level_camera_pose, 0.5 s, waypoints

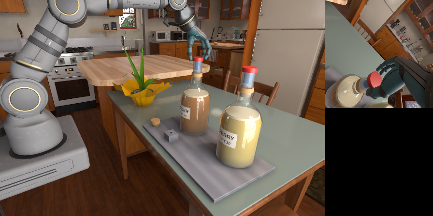R 134 97 731, 2 100 -1, 90 -1 44, 49, tips 12 8 105, 18 70 106, 3 70 105. Base. Camera 423, 0 39 92, 100 1 0
R533524433502600499590499544049t500500500i500500500m500500500 B500500500

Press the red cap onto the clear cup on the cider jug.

R530520431502600499590499544049t500499500
